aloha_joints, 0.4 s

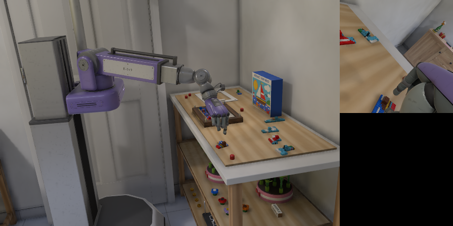R joints 24 82 55 -29 -57 54, 592 -309 76, 0 1 -100, 39 -92 -1, 11, tips 15 26 122, 15 69 123, 7 36 87, -9 31 79, -18 32 70. Torso joints 653. Base. Camera 384 -1516 582, 0 95 -33, 100 -3 -8
[0.417, 1.429, 0.055, -0.503, -0.993, 0.940, 0.12, 0.015, 0.026, 0.122, 0.015, 0.069, 0.123, 0.007, 0.036, 0.087, -0.009, 0.031, 0.079, -0.018, 0.032, 0.070, 0.653, 0.000, 0.000, 0.000]

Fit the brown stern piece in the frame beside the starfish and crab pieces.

[0.445, 1.398, 0.066, -0.508, -0.946, 0.924, 0.12, 0.015, 0.026, 0.122, 0.015, 0.069, 0.123, 0.007, 0.036, 0.087, -0.009, 0.031, 0.078, -0.018, 0.033, 0.071, 0.653, 0.000, 0.000, 0.000]
